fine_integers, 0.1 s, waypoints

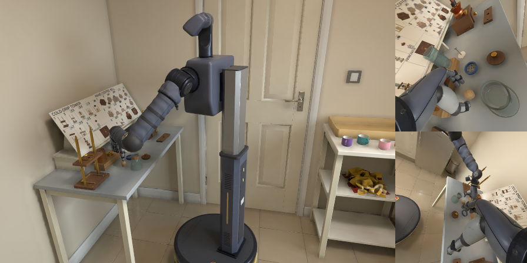R 360 -111 1048, 0 0 -100, 18 98 0, 96, tips 15 -12 123, 21 106 124, 4 106 125, -13 107 122, -28 104 102. L 513 196 828, 0 0 -100, -71 70 0, 46, tips 15 -16 124, 24 -78 125, 6 -78 125, -10 -40 66, -21 -39 60. Base. Camera -594 1241 1541, 46 -81 -36, -88 -48 -3
35982,-11081,104752,2786,31287,-2,9600,1495,-1204,12306,2110,10567,12423,396,10635,12532,-1253,10670,12162,-2814,10437,10222,51347,19638,82787,-12118,28941,17,4649,1516,-1609,12391,2360,-7761,12534,628,-7754,12527,-977,-4026,6578,-2137,-3912,5968,0,0,0

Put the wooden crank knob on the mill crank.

36033,-10995,104776,2779,31265,12,9600,1492,-1200,12307,2112,10562,12425,393,10631,12533,-1256,10666,12164,-2815,10434,10224,51643,19521,79010,-12120,28955,24,4635,1521,-1610,12392,2410,-7762,12527,626,-7760,12524,-982,-4038,6552,-2103,-3924,5899,18,0,1
